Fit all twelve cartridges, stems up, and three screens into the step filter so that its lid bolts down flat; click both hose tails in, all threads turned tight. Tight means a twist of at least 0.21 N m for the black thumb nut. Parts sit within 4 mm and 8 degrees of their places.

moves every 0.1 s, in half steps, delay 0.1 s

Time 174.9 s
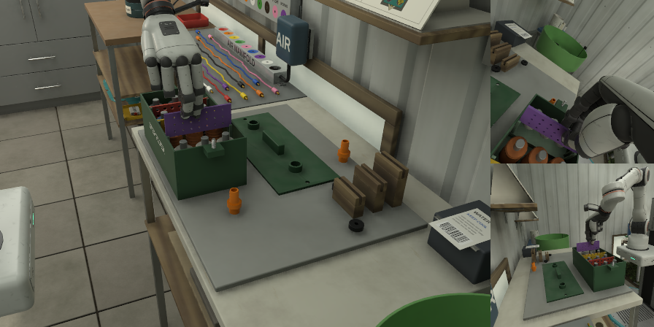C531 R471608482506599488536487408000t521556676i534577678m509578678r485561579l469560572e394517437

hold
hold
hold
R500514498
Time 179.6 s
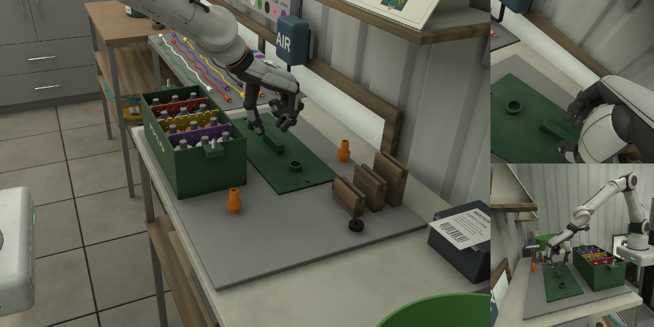C531 R517633512506600502591494541036t521537677i534595678m509595678r486557594l470556585e411522436

hold
hold
hold
R500514498500502498500t500503500i500497500m500498500
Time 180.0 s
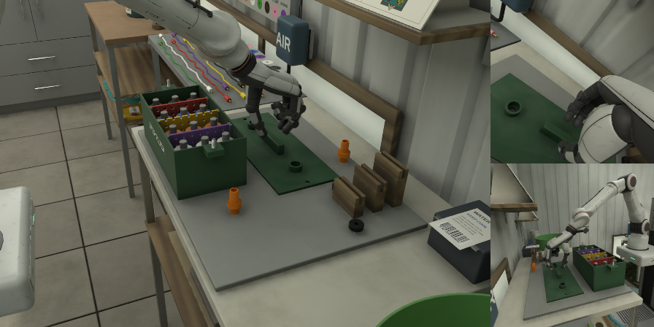C531 R518634513506600503591493541036t521537677i534595678m509595678r486557594l470556585e413524437

R502530499503502497500t500505500i500495500m500495500
R500536498503502497500t500505500i500495500
R500526498t500505500i500495500m500495500
R498516500t500504500i500495500m500495500
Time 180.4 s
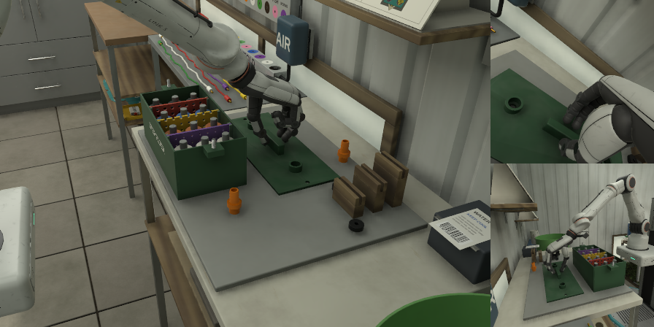C531 R519640513508600504591491540027t521542677i534590678m509590678r486557594l470556585e415525438

Rt500504500i500494500m500495500
Rt500504500i500494500m500495500
Rt500499500i500494500m500495500
Rt500499500i500494500m500495500
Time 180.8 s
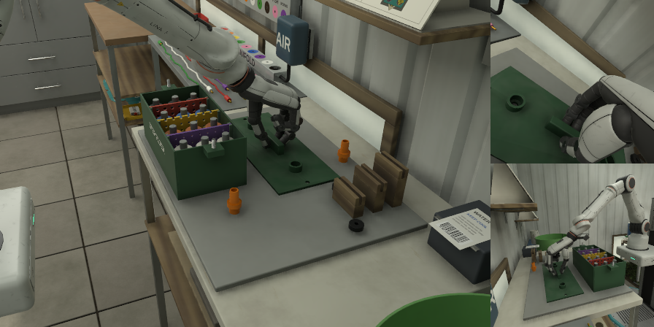C531 R519642513508600504591490540016t521546677i534583678m509584678r486557594l470556585e415526439

Rt500502500i500498500m500499500
Rt501508498i499497498m500499499r500500499l500500499
Rt501513497i498496498m499497498r500500496l500500496
Rt501515496i498493497m499495497l501500496
Rt501513497r500500496l501501496
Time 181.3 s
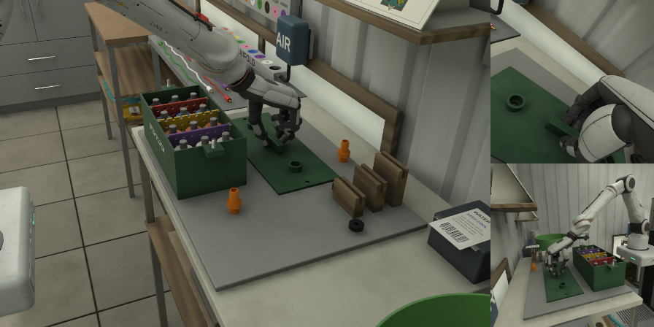C531 R519642513508600504591491540014t521547677i534582678m509583678r486557592l470556583e415526439

Rm500494498r500500496l501501496
Rr500500496
Rt501513496r500501496l500501497
Rr500501496l500501497
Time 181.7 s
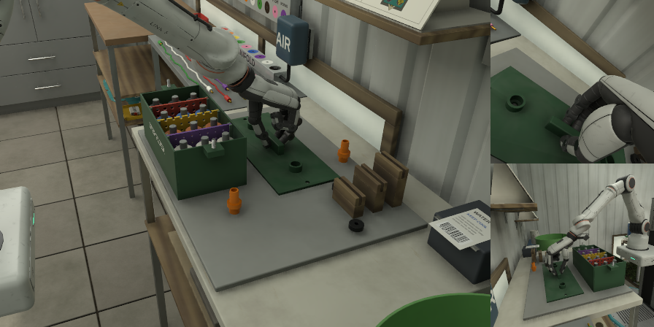C531 R519642513508600504591491540013t521547677i533582678m509582678r486557587l470557578e415526439

hold
R501496496r499501497l500501497
hold
Rr499502498l500501498
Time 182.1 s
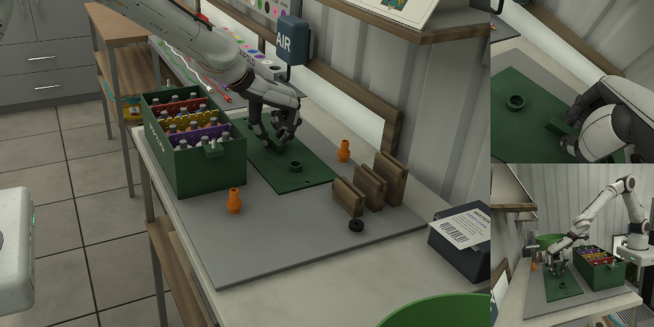C531 R519642513508600504591491540013t521547677i533582678m509582678r486558583l470558575e415526439

hold
hold
R499484498r500502498
R499468498
R498450500
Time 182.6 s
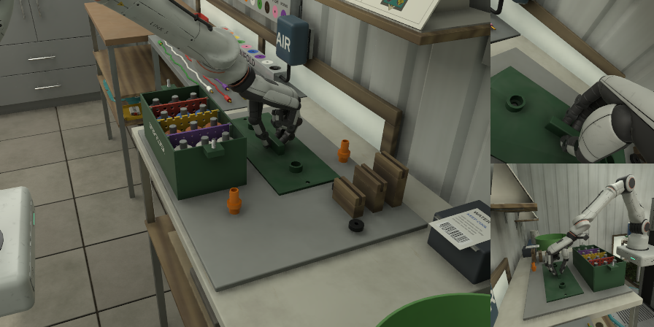C531 R519641513508600504591491539013t521547677i533582678m509582678r486560580l469559573e415526439

R496436499
R492422500
R487414501
R483412502
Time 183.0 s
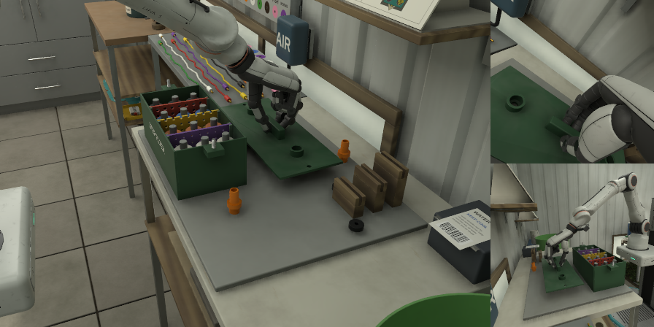C531 R518629513509600504591490539013t521547677i533582678m509582678r486561579l469559572e411522436

R477416501
R470426497
R461434492500502500500
R450448487
